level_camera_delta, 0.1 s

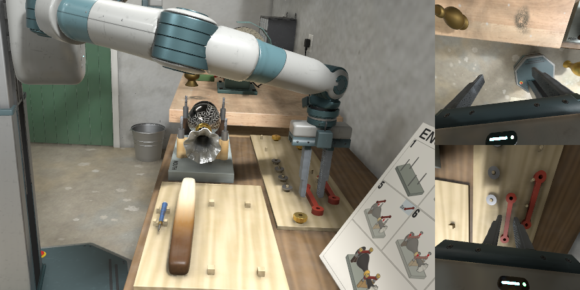R 243 403 869, 0 100 0, 100 0 3, 31. L -240 159 1627, 0 100 0, 27 0 -96, 128. Base. Camera 1237, 2 33 94, 100 -5 0

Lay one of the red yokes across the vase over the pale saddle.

R500506500500500500498 L500500500500500500500 B500500500
